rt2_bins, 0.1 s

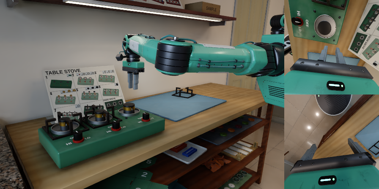R 341 -197 295, 0 0 -100, 28 96 -1, 110. L 401 656 176, -1 1 -100, 94 35 0, 28. Base. Camera -522 961 381, 91 -35 -24, -36 -93 0

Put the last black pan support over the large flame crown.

0 128 128 128 128 128 128 0 138 112 125 128 127 129 191 128 128 128
